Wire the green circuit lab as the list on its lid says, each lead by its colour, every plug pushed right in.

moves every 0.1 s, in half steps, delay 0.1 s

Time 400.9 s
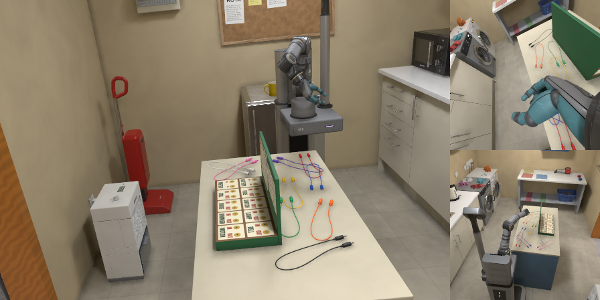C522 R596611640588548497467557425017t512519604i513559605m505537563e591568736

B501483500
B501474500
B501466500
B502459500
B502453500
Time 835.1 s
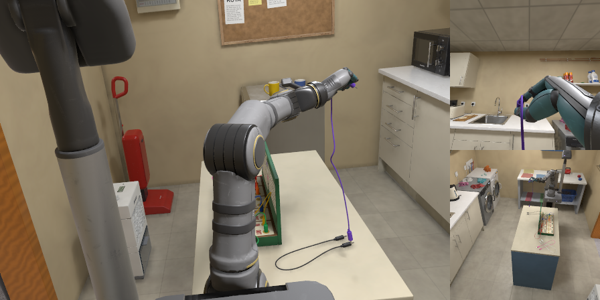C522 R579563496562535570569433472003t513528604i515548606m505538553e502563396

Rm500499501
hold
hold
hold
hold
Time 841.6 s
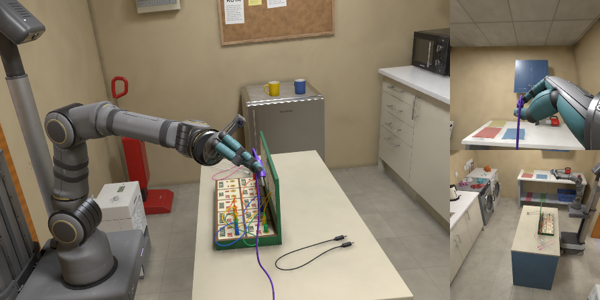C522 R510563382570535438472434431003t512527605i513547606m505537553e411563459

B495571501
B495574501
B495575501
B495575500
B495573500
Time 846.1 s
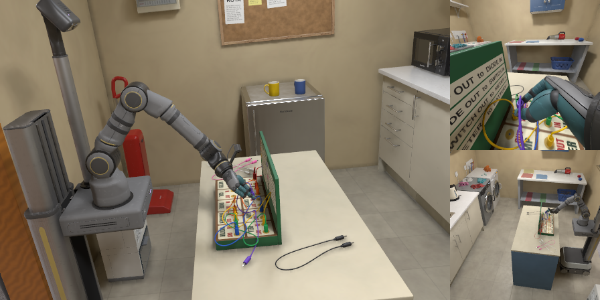C522 R511660532571569491487501401003t511527605i514547606m505537553e424574561

R500512502
R500506500
hold
hold
hold
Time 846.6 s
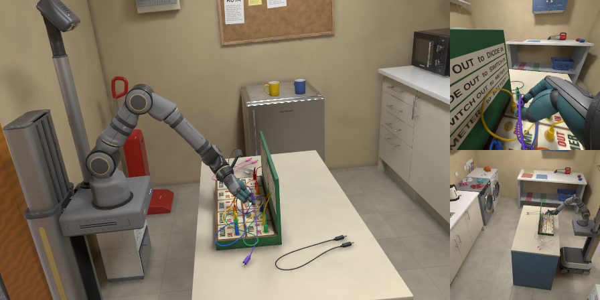C522 R511664533570571492488500401003t512527605i514547606m505537553e426576561

hold
R517510497500500502500
R531522495498502502500
R545532496498504502500
R545534496498504502500
R535524496
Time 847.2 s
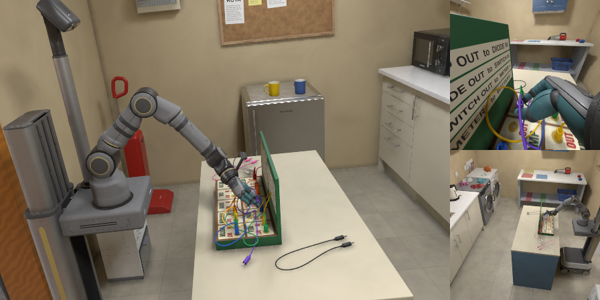C522 R516667533569571490487499401003t512527605i514547606m505537553e430579561

R519514497
hold
hold
hold
hold
hold
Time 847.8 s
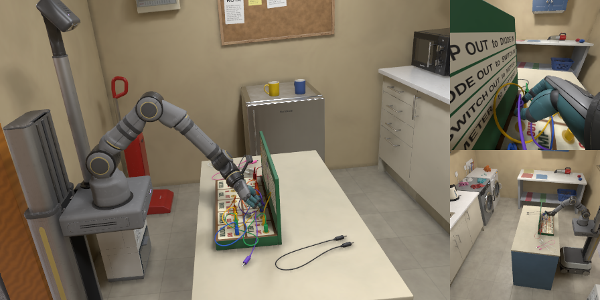C522 R519670532569571489486499401003t512527605i514547606m505537553e434583561

R499508506503500505500
R500516510507500507500
R500522514507500507500
R500522510507500507500
R499520506
R500516502
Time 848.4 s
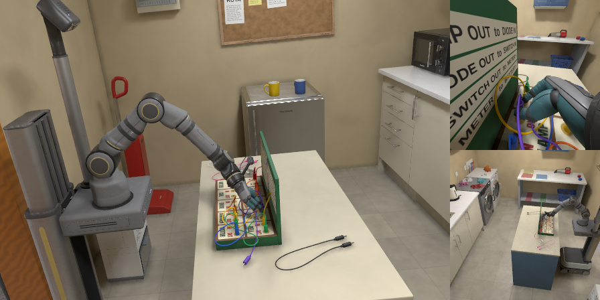C522 R519673534566574492486502401003t512527605i514547606m505537553e434584561

R500514502
R500510500
R500510500
R500508498
R500506500
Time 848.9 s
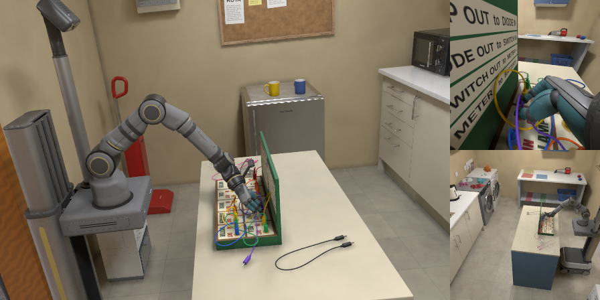C522 R519675535566575492486502401003t512527605i514547606m505537553e436585561

hold
hold
R500502498t500510497
hold
R500504498
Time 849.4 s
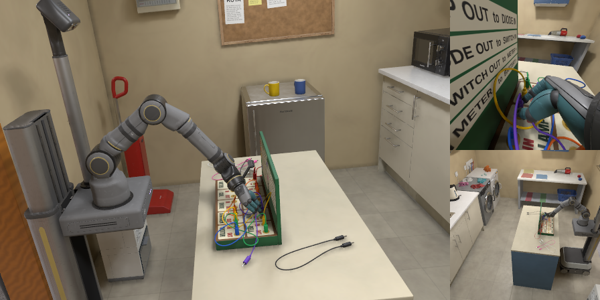C522 R519676535566575492486502401003t512527605i514547606m505537553e436585561

R500506498t500511497i502488496
Rt500513496i502486495
Rt500514496i502484494m500500499
Rt502517495i503483493
Rt502518494i503481492
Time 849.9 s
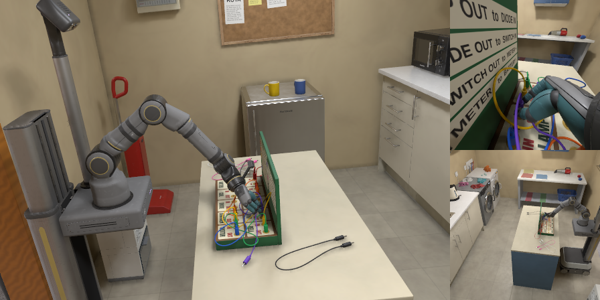C522 R519676534566575492486502401003t512527605i513547606m505537553e436586561

Rt503519494i504481492
Rt502519493
hold
hold
hold
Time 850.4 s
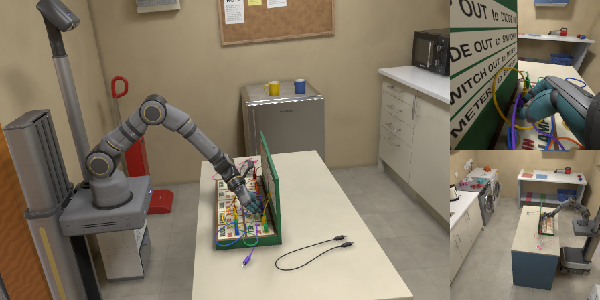C522 R519676534566575492486502401002t513527605i513546606m505537552e436586561

R500494500
R500486500
R500478498
R501472496498500502500t502514496i503486495
R500468488495500503500t502510498i502490497
R499470484493500503500
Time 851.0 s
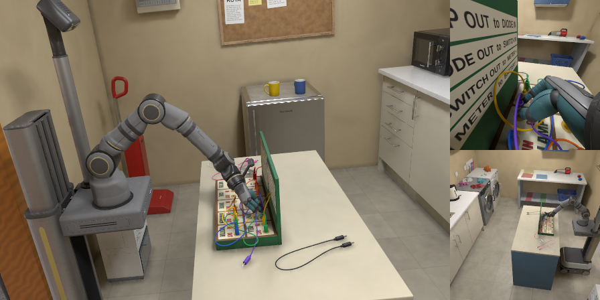C522 R519674534566575492486502401003t512527605i514546606m505537552e435584561

R497478483i500489496m500500501
Rt502510497
R499494494498502502500
hold
hold
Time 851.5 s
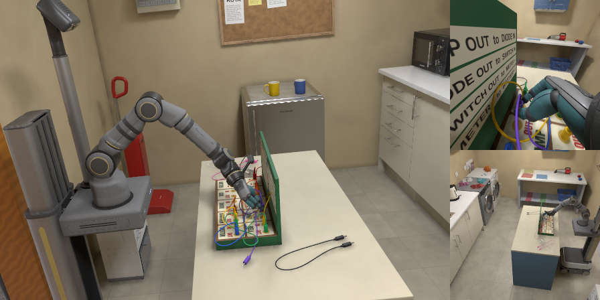C522 R518670532564576490486499401003t512526605i514546606m505537553e433583560

hold
hold
R501508506503500496500
R502516513503498494500
R503522517503498494500
R502524514501500494500
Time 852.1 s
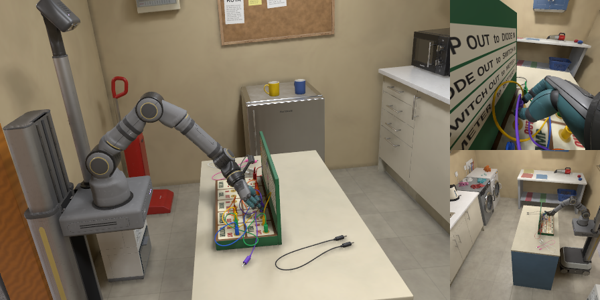C522 R519671533565575490485499401003t512526605i514546606m505537553e434583561

R501520508501500496500
R501516504
R500512500
R500510500
R500510498
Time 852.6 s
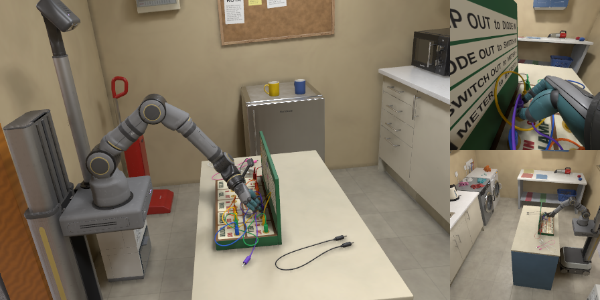C522 R519675535567574491486500401003t512526605i514546606m505537553e436585562

R500510498
hold
hold
hold
R500504500502500500500t502514496i502488495
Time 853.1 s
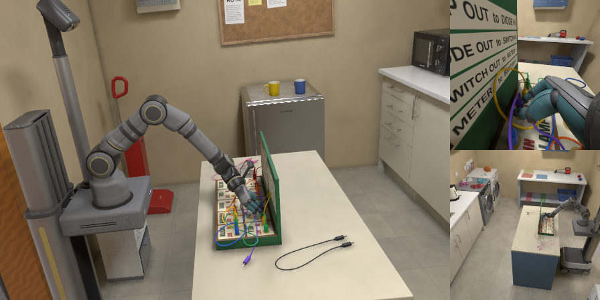C522 R519676535567574491486500401003t513526605i514546606m505537553e436586562

R500508500502500498500t502515495i502486494
R500512500t502517495i503484494m500500499
R500514500t502519494i503483493
R500516500t501519493i503481492
R500518498
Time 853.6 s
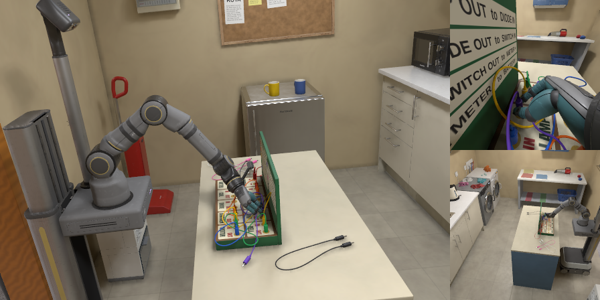C522 R519677535568573491486501401002t515527605i518546606m505537553e437586562

R500520500
R500520502
R500520502
R500522502
hold
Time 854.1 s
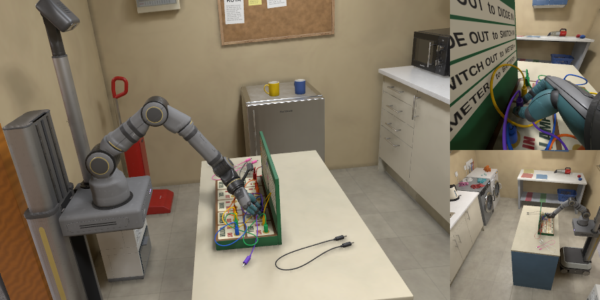C522 R519678534568573491486501401002t516527605i513546606m505537552e437587562

hold
hold
hold
R500506500t497518494
R496500499500500500500t496513496i502488495m500500502
R496498499t495503498i500500498m500499504
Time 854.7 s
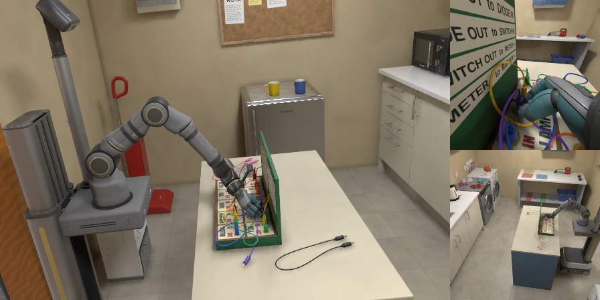C522 R519679534568573491486501401002t518528605i513546606m505537552e438588562

R498498500500498502500t495496499i499509499m500499508
R500492500498492510500t495495499i499510499m500499505
R500486498497482520500t496495500i499510500m500500503
R504476499497472532500i500505500m500500502
R506472499495462540500t500499500i500501500
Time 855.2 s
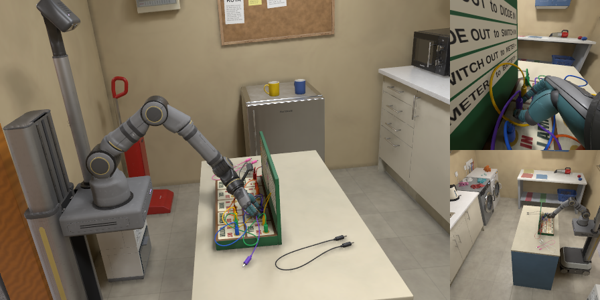C522 R518678535565575492489500401010t512523604i513555605m505536559e437586562

R508470501495458544500i500499500m500500502
R508468501494456546500t501501500m500500502
R508470501494456548500
R508470501494456548500
R508474501495458544500
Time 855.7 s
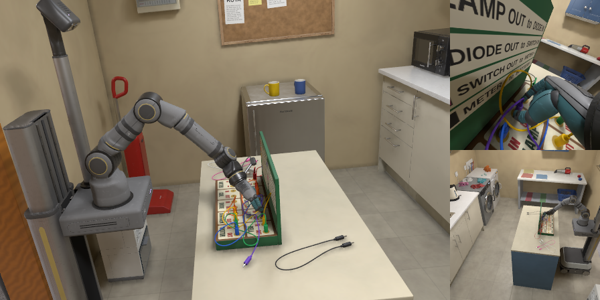C522 R519673535542590504515497401012t513522604i513557605m505536562e433582556

R506476501496464536500
R504484501498476524500
hold
hold
R500498500500498502500
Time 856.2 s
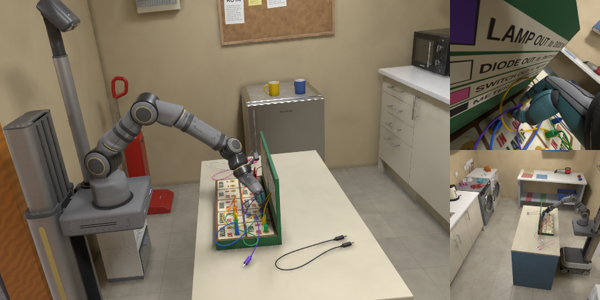C522 R519670536520598508536500407011t513523604i513556605m505536562e432582551

hold
hold
Ri504499500m499495504
Ri505499500m499499508
Rm499506513
Rm499508514
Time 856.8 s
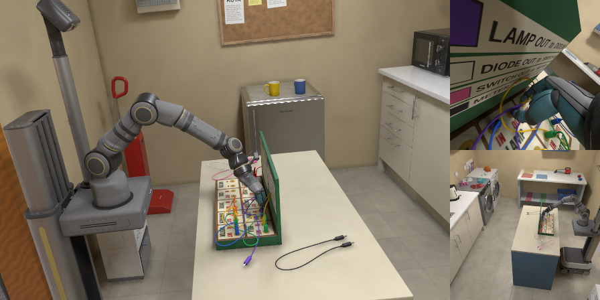C522 R519669536519598508537500407010t513522604i516556605m505533566e432582551

Rm500509514
Rm500512513
Rm500514512
Rm499513510
Rm499509508
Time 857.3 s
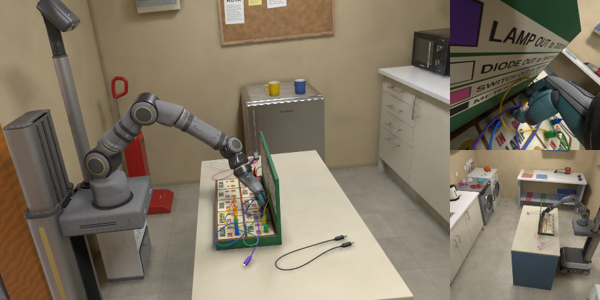C522 R519669536519598508537500407017t513522604i518556605m505548587e432582551

Rm500506507
Rm500505506
Rm500505506
R500500498m500505505
Rm500505505
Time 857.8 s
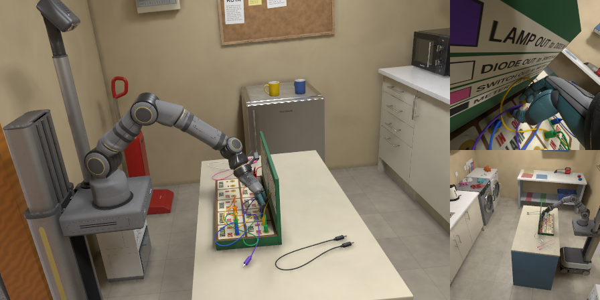C522 R519669536519598508537500407023t513523604i518556605m504560598e432582551

Rm500506505
Rt501507500i500492500m500489503
Rt501510500i500489500m499489503
R500500500i500491500m499488502
Rt500506500m500488500
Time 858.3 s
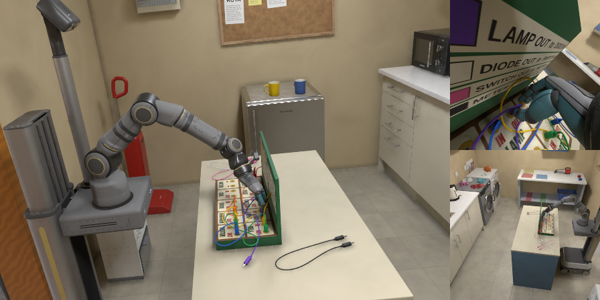C522 R519669536519598508537500407014t513527604i518550606m504557605e432582551

hold
hold
hold
hold
hold
hold
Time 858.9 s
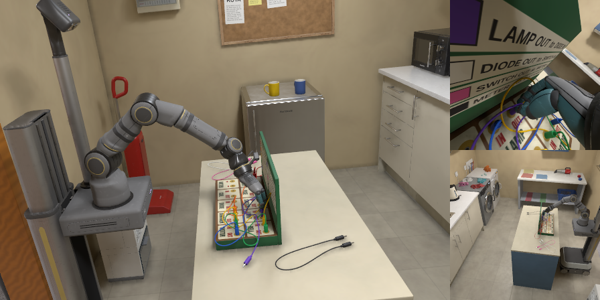C522 R519670536519598508537500407000t513533604i518546605m504545605e432582551

hold
R500504500
R500510500
R500514500
R500516498
R500516498
R500516498
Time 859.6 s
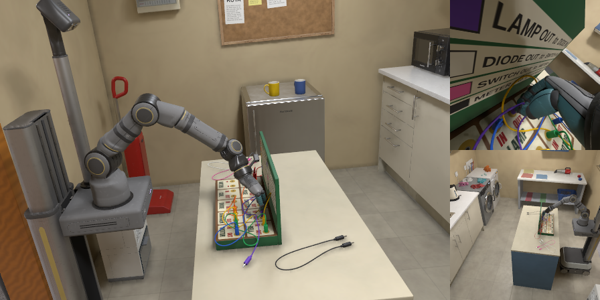C522 R519671536519598508537500407000t513533604i518546605m504545605e433583551

R500516500m500501500
R500500500m499503501
Rt499503500m499505503
Rt499504500m499507505
Rm499507505
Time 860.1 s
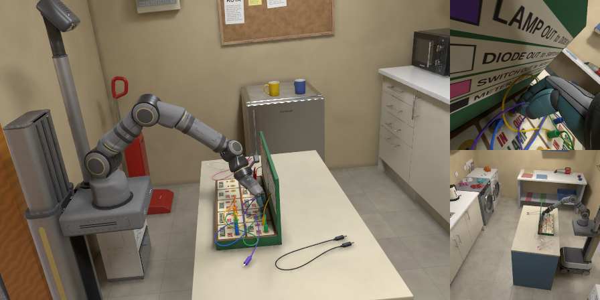C522 R519672536519598508537500407000t513533605i518546605m503545604e433583551

Rt499503499m500507505
hold
hold
R500510498
R500516498t499497500m500498497
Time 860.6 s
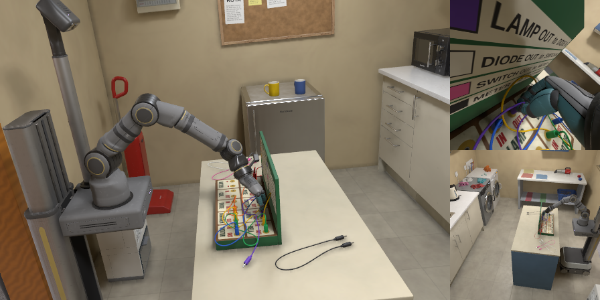C522 R519671535519598508537500407000t512535604i518546606m503549608e433583551

R500518498t499496500i500498499m500494495
R500516498t499495500m501493494
R500518498i499498499m501491493
R500520498t499499500i499499500m501490493
R500524500t499502500i499501501m500490494
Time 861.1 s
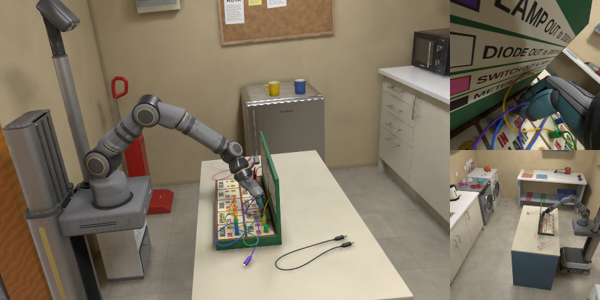C522 R519673535520598508537500407003t512530604i518544604m504546604e433584551

R498528500
R498532500
R498538500t499506500i501503501m501502503
R498538500t499509499i502505501m503504505
R500528502500500502500t498512498i502504501m503504505
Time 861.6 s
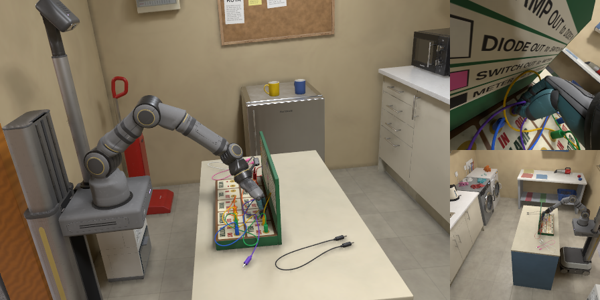C522 R519675535520598508537500407004t514529605i518545605m502544603e434584551

R500520502t498516496m504504504
R500494498t499517494i499496499m503500502
R500488498t500518493m501497499
R503484496
R503482496
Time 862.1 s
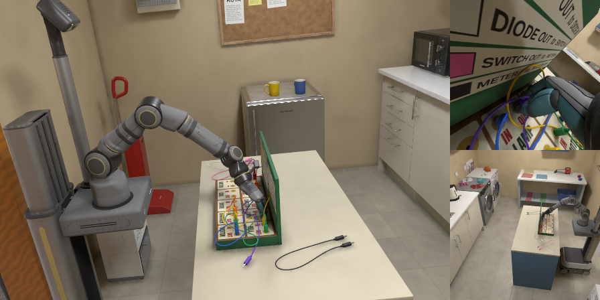C522 R519677536519598508537500407006t512533605i519551607m507551609e435585551

R503480496
Rt498500499
Rt499500498
Rt501500497
Rt503504497m500498500
